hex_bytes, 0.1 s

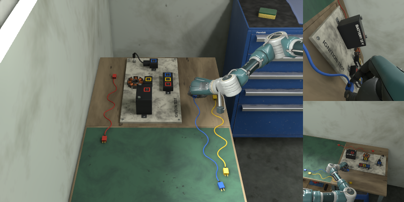R 185 1025 1253, -9 80 60, -98 -19 11, 7, tips 17 31 124, 16 60 126, 7 45 62, -10 43 56, -22 42 50. Base. Camera 1096, 0 65 76, 100 1 0

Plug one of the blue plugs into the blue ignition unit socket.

79C83D80680C8708BFFFF800800800800800800800800800800800800800800800800800800
